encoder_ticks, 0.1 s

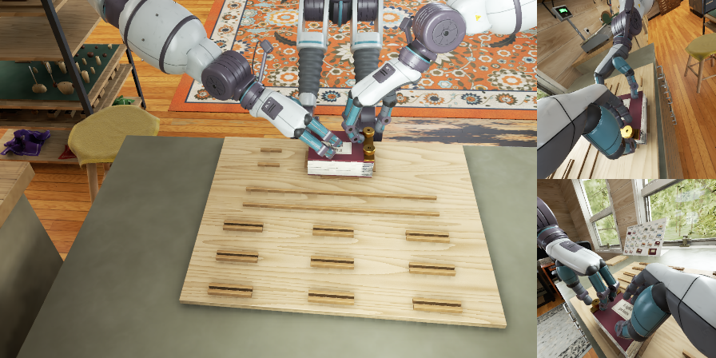R joints 115 59 -112 121 -105 7 -130, 599 -32 85, -22 68 -70, 89 44 15, 49, tips 22 23 153, 30 93 154, 6 92 154. L joints 133 51 -120 128 69 -34 23, 571 61 87, 0 0 -100, -46 89 0, 34, tips 22 -31 153, 34 -85 155, 9 -85 154. Torso joints 381. Base. Camera 1431 -30 772, -71 -11 -70, -11 99 -5
3354,2717,779,3420,854,2126,567,49,22,23,153,30,93,154,6,92,154,3559,2629,686,3501,2828,1662,2310,34,22,-31,153,34,-85,155,9,-85,154,381,0,0,2048

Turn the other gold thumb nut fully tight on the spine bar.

3336,2718,789,3416,834,2122,572,54,14,19,153,30,93,154,6,92,155,3559,2628,686,3500,2831,1662,2308,34,22,-31,153,34,-85,155,9,-85,154,381,0,0,2048
